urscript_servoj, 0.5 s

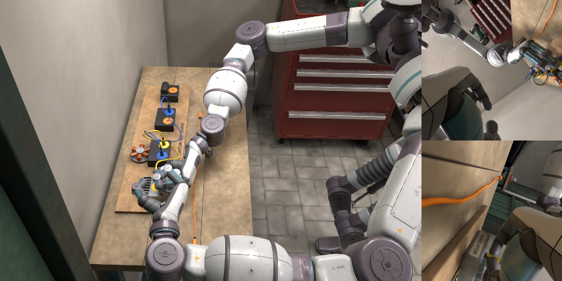R joints 104 17 -98 90 -16 -22 15, 842 251 62, 94 25 -25, -25 97 0, 0, tips 26 43 133, 27 67 136, 9 56 78. L joints 81 57 -42 68 -21 81 3, 827 380 249, 69 -72 9, 72 69 0, 11, tips 24 -36 133, 26 -80 135, 9 -54 92. Torso joints 420. Base. Camera 657 1020 972, 1 -73 -68, -100 -3 1
servoj([1.8076, 0.3009, -1.7174, 1.5657, -0.2741, -0.3858, 0.2544]) # right
rq_move(255) # right
set_thumb([0.026, 0.043, 0.133]) # right
set_index([0.027, 0.067, 0.136]) # right
set_middle([0.009, 0.056, 0.078]) # right
servoj([1.4088, 0.9916, -0.7247, 1.1885, -0.3597, 1.4185, 0.0443]) # left
rq_move(232) # left
set_thumb([0.024, -0.036, 0.133]) # left
set_index([0.026, -0.080, 0.135]) # left
set_middle([0.009, -0.054, 0.092]) # left
set_torso([0.420])
set_base([0.000, 0.000, 0.0000])

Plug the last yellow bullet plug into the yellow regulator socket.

servoj([1.7957, 0.3015, -1.7125, 1.5588, -0.2844, -0.3798, 0.2542]) # right
set_thumb([0.030, 0.067, 0.120]) # right
set_index([0.032, 0.045, 0.121]) # right
set_middle([0.009, 0.056, 0.079]) # right
servoj([1.4099, 0.9903, -0.7252, 1.1861, -0.3601, 1.4194, 0.0447]) # left
rq_move(231) # left
set_middle([0.009, -0.054, 0.093]) # left
set_base([0.000, 0.000, 0.0001])
